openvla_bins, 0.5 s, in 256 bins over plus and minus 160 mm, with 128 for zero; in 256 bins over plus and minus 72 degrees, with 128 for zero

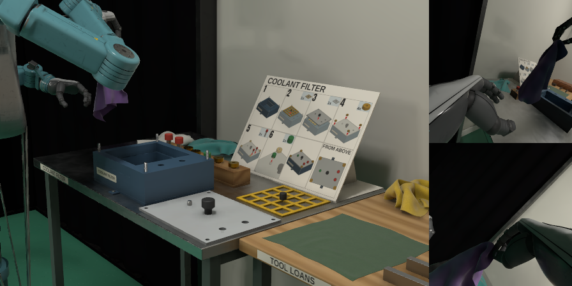R -309 -298 1822, 20 73 65, 34 -68 65, 0, tips 16 42 122, 20 56 124, 4 56 124. L -464 -135 2021, 38 67 -64, -92 18 -35, 52, tips 15 -14 125, 21 -80 125, 4 -81 125. Base. Camera 511, 0 -97 -24

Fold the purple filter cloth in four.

127 129 127 127 97 121 1 128 128 128 128 128 128 128 128 128 128 128 128 128 128 128 138 128 128 128 128 128 128 128 128 128 128 128 128
